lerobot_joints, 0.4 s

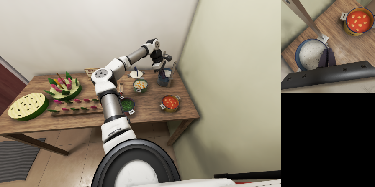R joints -25 89 86 73 65 85 72, 791 -217 862, -24 -39 -89, -86 51 1, 4. Torso joints 561. Camera 246 -7 1348, 64 -5 -77, -9 -100 0
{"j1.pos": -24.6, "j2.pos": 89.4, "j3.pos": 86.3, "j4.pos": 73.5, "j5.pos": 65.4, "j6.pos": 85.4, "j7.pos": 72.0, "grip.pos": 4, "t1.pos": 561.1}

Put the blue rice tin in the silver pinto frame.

{"j1.pos": -20.6, "j2.pos": 87.4, "j3.pos": 87.3, "j4.pos": 65.5, "j5.pos": 66.1, "j6.pos": 91.0, "j7.pos": 88.1, "grip.pos": 0, "t1.pos": 561.1}
